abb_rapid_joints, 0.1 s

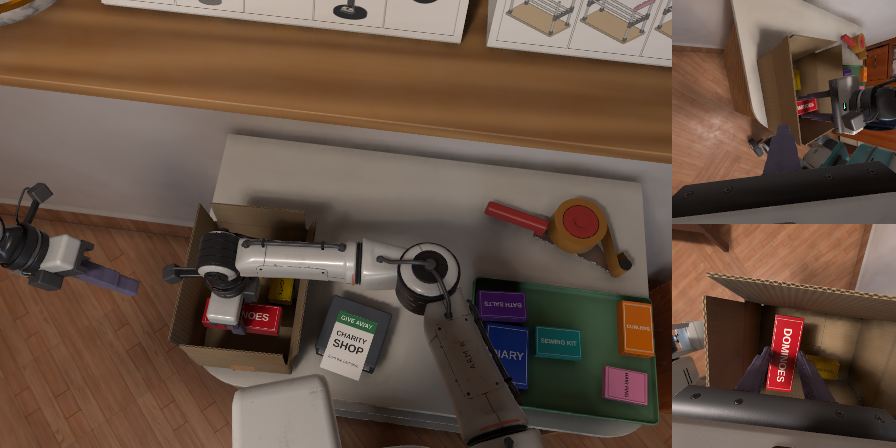R joints 83 -3 -91 72 88 -87 3, 430 85 127, -8 2 -100, 95 -31 -8, 48. L joints 73 54 -60 80 113 -99 12, 477 250 249, -17 -55 -82, -24 -78 58, 0. Torso joints 374. Base. Camera 124 -26 1239, 37 -8 -92, -19 -98 1
T_ROB_R: MoveAbsJ [83.2,-2.9,-91.0,72.4,88.3,-87.5,3.4], vmax, fine, tool0;
T_ROB_R: g_MoveTo 47.8;
T_ROB_L: MoveAbsJ [73.3,53.9,-59.9,79.5,112.6,-99.0,11.9], vmax, fine, tool0;
T_ROB_L: g_MoveTo 0.0;
Set_torso [373.5];
Set_base [0.0,0.0,0.0];

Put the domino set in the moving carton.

T_ROB_R: MoveAbsJ [77.2,-3.7,-94.9,69.1,83.9,-81.8,1.3], vmax, fine, tool0;
T_ROB_R: g_MoveTo 44.3;
T_ROB_L: MoveAbsJ [73.4,53.9,-59.8,79.6,112.7,-99.1,12.0], vmax, fine, tool0;
Set_torso [372.5];
Set_base [-0.2,0.1,0.0];
